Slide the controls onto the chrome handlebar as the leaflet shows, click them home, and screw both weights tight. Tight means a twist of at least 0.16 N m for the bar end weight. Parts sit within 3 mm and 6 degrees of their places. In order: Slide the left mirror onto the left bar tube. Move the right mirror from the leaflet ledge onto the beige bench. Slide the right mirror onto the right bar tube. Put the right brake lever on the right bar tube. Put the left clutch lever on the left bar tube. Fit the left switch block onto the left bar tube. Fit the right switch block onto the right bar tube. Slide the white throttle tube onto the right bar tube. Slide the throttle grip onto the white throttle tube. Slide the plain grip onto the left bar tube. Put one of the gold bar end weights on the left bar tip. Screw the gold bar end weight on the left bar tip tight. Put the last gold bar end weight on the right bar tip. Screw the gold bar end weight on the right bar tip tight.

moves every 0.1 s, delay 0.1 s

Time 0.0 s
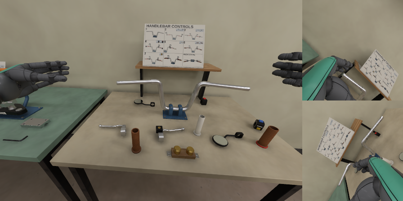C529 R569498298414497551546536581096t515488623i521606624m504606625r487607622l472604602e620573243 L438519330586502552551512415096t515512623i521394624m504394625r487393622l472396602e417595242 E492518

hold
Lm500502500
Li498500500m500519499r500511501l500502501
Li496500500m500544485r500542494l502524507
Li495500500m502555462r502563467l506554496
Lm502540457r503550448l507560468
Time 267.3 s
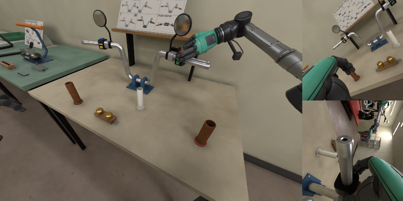C539 R542535376440556556432500427044t515518624i524577625m506577626r490543556l478542551e591525289 L408557296512589545477546414066t515494624i523413626m507413625r490459566l478461559e390521171 E494526

hold
R500500501t503541485i498479495m499478492
R499500502t503543484i498478495m499477491
R498500503m499476491
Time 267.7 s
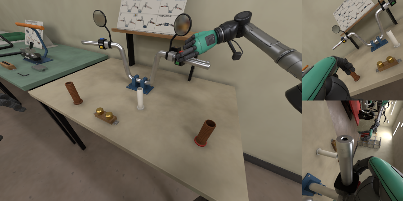C539 R542535376440556557432500427043t515518624i523577625m506577625r490543556l478542551e591525290 L408556296512588545477547415066t515494624i523413626m507413625r490459566l478461559e390521171 E494526

R498499503i498477494
R497500503
R498500503
R499500502
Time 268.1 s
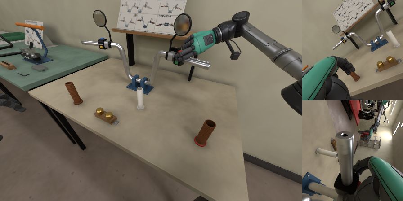C539 R540535377440556557432500427043t515518624i523577625m506577625r490543556l478542551e589525291 L408556296512589545477547414066t515494624i523413626m507413625r490459566l478461559e390521171 E494526

hold
hold
R499500501
R498500503
R496500504
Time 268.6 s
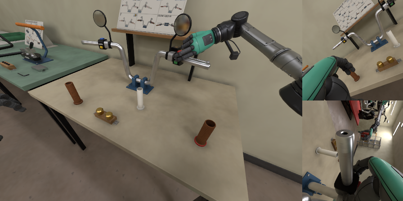C539 R540535378440556557432500427043t515518624i523577625m506577625r490543556l478542551e588525291 L408556296512589545477547415066t515494624i523413626m507413625r490459566l478461559e390521171 E494526

R496500505
R496500505
R496500505
R494500506
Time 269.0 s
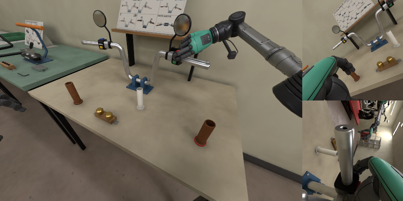C539 R539535379440556556432500427043t515518624i523577625m506577625r490543556l478542551e585524293 L408556296512588545477547415066t515494624i523413626m507413625r490459566l478461559e390521171 E494526

R493500507
R491500508
R490501509500501500500t503543483m499477492
R489501510
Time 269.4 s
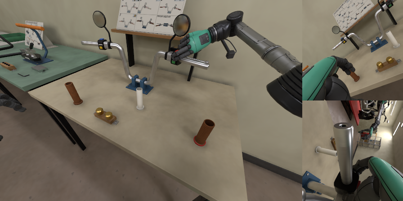C539 R538535380440557556432500427043t517519624i524578625m507578625r490543556l478542551e581523294 L408556296512588545477547415066t515494624i523413626m507413625r490459566l478461559e389522172 E494526

R498501502500500500500 B500500500
hold
hold
hold
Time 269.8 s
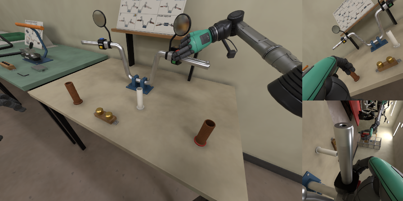C539 R538535379439557555433500426043t517520624i524578625m507578625r490543556l478542551e582523293 L408556296512589545477547415066t515494624i523413626m507413625r490459566l478461559e390521171 E494526

hold
hold
R498500501
R500500499501501500500
R502500498
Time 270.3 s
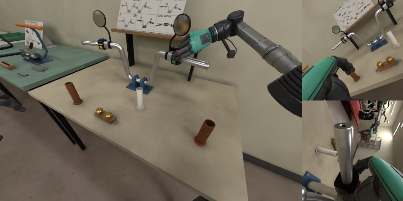C539 R538535379440557556432500426043t517520624i524578625m507578625r490543556l478542551e582523293 L408556296512588545477547415066t515494624i523413626m507413625r490459566l478461559e390521171 E494526

R503500497
R503500497
hold
hold
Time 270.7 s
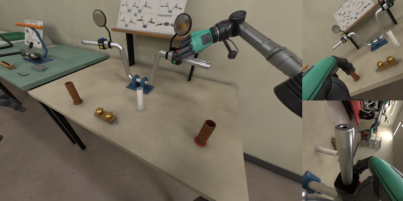C539 R539535379440556557432501427043t516519624i523578625m506578625r490543556l478542551e586524292 L408557296512589545477546414066t515494624i523413626m507413625r490459566l478461559e390521171 E494526

R501499499500500500500
Rt505543483i499477495
hold
hold
Rt504538487i499480496m499480494
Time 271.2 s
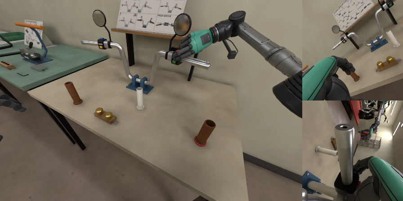C539 R539535379440556556432500427043t516519624i523578625m506578625r490543556l478542551e585524292 L408556296512589545477546414066t515494624i523413626m507413625r490459566l478461559e390521171 E494526

Rt501517497i499492499m500491498
Rt500499500i500501500m500500501
Rm500501500
Rt500499500i500502500m500502500
Rt500499499i500502500m500502499
Rt500496499i500504500m500504499
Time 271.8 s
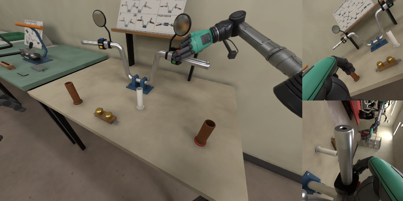C539 R539535379440556557432501427048t516516625i523580625m506580626r490543556l478542551e585524292 L408556296512589545477547414066t515494624i523413626m507413625r490459566l478461559e390521171 E494526

Rt500489500i500511500m500509500r500499502l500499501
Rm500509500r500498506l501498505
Ri500505500m500505500r500499504l500498504
R500499499t499499500i500499500m500499500r500497504l500500504
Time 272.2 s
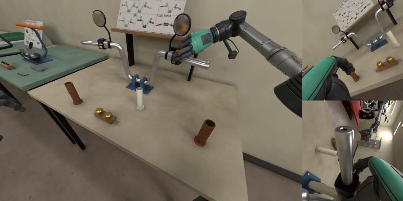C539 R539535379440556557432501427066t516507624i523590625m506588626r490542558l478541553e585524292 L408556296512589545477547414066t515494624i523413626m507413625r490459566l478461559e390521171 E494526

R508494492i500497500r500498504l500499504
R519487483i500497500l501499504
R529481471500501500500
R533478461r500501501
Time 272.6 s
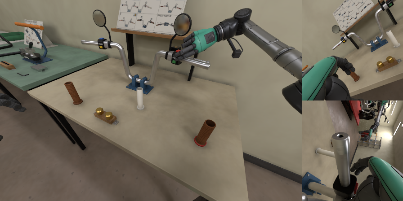C539 R542533375440556557432501427066t515506624i523588625m506588626r490539564l478539558e591525289 L408557296512589545477546414066t515494624i523413626m507413625r490459566l478461559e390521171 E494526

R522482452500502499500r500501501e551504463
R505489445499503498500r500501501e548503458
R490497443496507497500
R482503444492513497500r500500501
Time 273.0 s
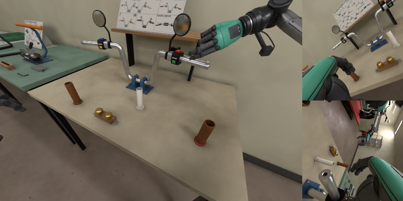C539 R550526357443557559429502430066t515506624i523587625m506587626r490540565l479539559e611526275 L408556296512589545477547415066t515494624i523413626m507413625r490459566l478461559e390521171 E494526

R478508452489518498500
R478511462487521500500
R479512473485522501500
R479512481485522502500
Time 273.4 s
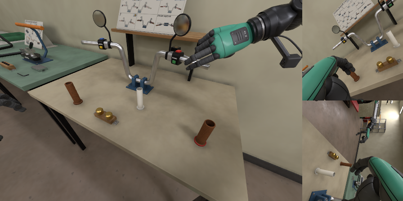C539 R542530337462568562412495452066t515506624i523587625m506587626r490540566l479539559e624527258 L408556296512588545477547415066t515494624i523413626m507413625r490459566l478461559e390521171 E494526

R479511488485522504500
R479511493486522505500
R480512498486522506500
R480512502486522507500e496496507
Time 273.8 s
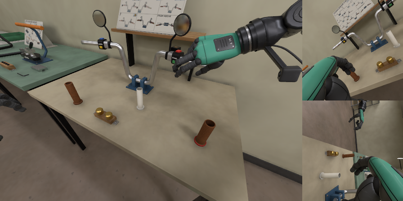C539 R535534332475578557403484480066t515506624i523587625m506587626r490540566l479539559e624527257 L408556296512589545477547414066t515494624i523413626m507413625r490459566l478461559e390521171 E494526

R480511505485522508500e494494510
R480510508485521509500e493496512
R481511511485520509500e492497514
R482511514485520510500
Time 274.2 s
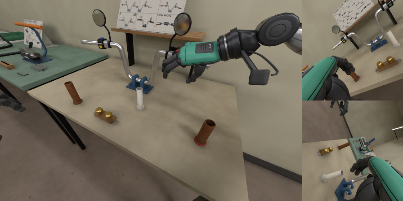C539 R527539334482587546405472514066t515506624i523587625m506587626r490540566l479539559e622525261 L408556296512589545477547414066t515494624i523413626m507413625r490459566l478461559e390521171 E494526

R482511516485520511500
R481510517485519512500
R482510518484518512500
R482509518483517513500
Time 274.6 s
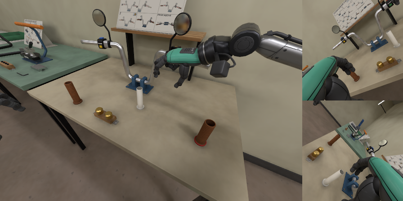C539 R518544340477593530420465549066t515506624i523587625m506587626r490540566l479539559e616524269 L408556296512589545477547414066t515494624i523413626m507413625r490459566l478461559e390521171 E494526

R483509519483517514500
R484509520482516514500
R484508520482515513500
R484508520481514513500e484501515
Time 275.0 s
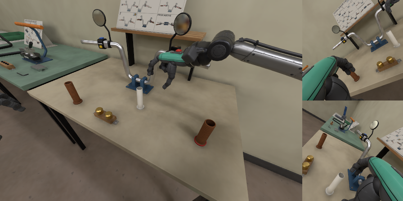C539 R512548347466593515439466571066t515506624i523587625m506587626r490540566l479539559e611525275 L408556296512589545477547414066t515494624i523413626m507413625r490459566l478461559e390521171 E494526

R485510520481513513500e483502515
R486512520481513513500e482504515
R488517519480513511500
R489520519481513510500
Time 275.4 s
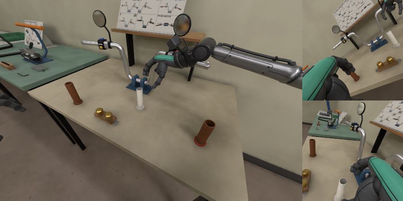C539 R505552355450586498459479589066t515506624i523587625m506587626r490540566l479539559e604527281 L408557296512589545477547414066t515494624i523413626m507413625r490459566l478461559e390521171 E494526

R492523517483511508500
R495523514487509506500
R498517509492507503500
R500508504
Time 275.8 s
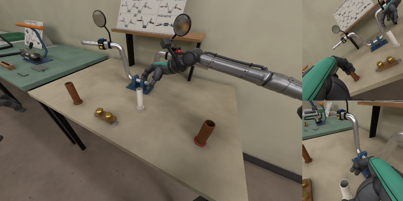C539 R501561361438577486475498597066t515506624i523587625m506587626r490540566l479539559e598531286 L408557296512589545477546414066t515494624i523413626m507413625r490459566l478461559e390521171 E494526

R500501500499501500500
hold
hold
R495510500t500505500i500495500m500495500
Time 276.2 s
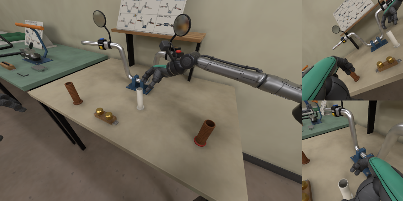C539 R501563363437576485478501598066t515506624i523587625m506587626r490540566l479539559e597532286 L408557296512589545477547414066t515494624i523413626m507413625r490459566l478461559e390521171 E494526

R490522500501500500500
R486530500t500505500i500495500m500495500e492508505
R486530501501501501500t500504500i500498500e491507505
R488526500t501518498i500491499m500491498r500501498l500501499
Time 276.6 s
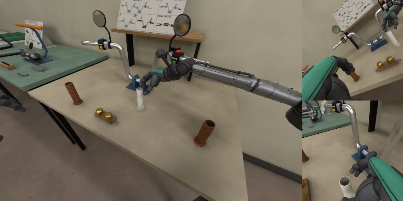C539 R497572363437576486478500598055t515511624i523582625m506582626r490540566l479539559e594535288 L408556296512589545477546414066t515494624i523413626m507413625r490459566l478461559e390521171 E494526

R491519500t500502500i500498500m500498500r500501500l500501500
R495511499t500497500m500501500r500500501l500500501
hold
hold
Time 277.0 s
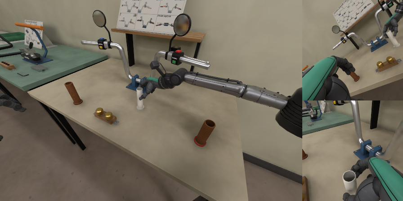C539 R494579363437576487479499598047t515517624i523579625m506579625r490541566l479540559e592537289 L408556296512589545477547414066t515494624i523413626m507413625r490459566l478461559e390521171 E494526

hold
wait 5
R499499500t500505500i500495500m500495500
hold
Rt500505500i500495500m500495500
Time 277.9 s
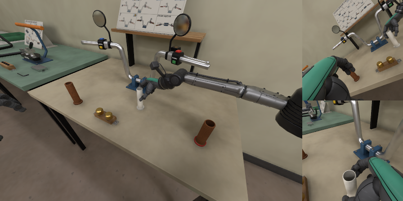C539 R494579363437576487479499598049t515514624i523578625m506579625r490540567l479539560e592537289 L408556296512589545477547414066t515494624i523413626m507413625r490459566l478461559e390521171 E494526

R500500500t500504500i500495500m500495500
Rt500504500i500495500m500495500
Ri500495500m500495500
Rt500504500i500495500m500495500
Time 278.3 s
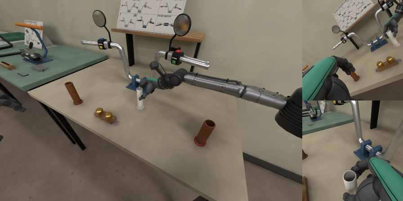C539 R493579363437576487479499598036t515520624i523571625m506572625r490540567l479539560e592537289 L408556296512589545477547414066t515494624i523413626m507413625r490459566l478461559e390521171 E494526

Rt500504500i500495500m500495500
Rt500504500i500495500m500495500
Rt500504500i500495500m500495500
Rt500499500i500495500m500501500
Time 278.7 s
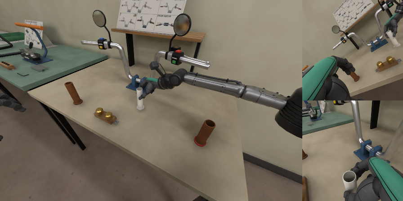C539 R493579363437576487479499598027t515524624i523565626m506567625r490540567l479539560e592537289 L408556296512589545477547414066t515494624i523413626m507413625r490459566l478461559e390521171 E494526

Rt500504499i500498499m500498499r500500499l500500499
Rt501512497i500496498m500495498r500500497l500500498
Rt501518495i499494497m500492497l501500497
Rt501514497i499495498m500494498r500500497
